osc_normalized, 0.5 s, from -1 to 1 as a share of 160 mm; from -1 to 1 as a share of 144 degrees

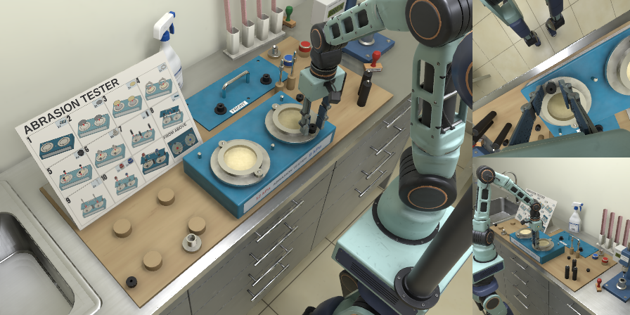R 366 -78 139, -1 0 -100, 26 97 0, 40. Base. Camera -91 670 1002, 46 -46 -76, -70 -72 1

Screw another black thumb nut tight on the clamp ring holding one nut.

[0.078, -0.159, 0.167, 0.002, -0.002, 0.040, 0.42, 0.000, 0.000, 0.000]
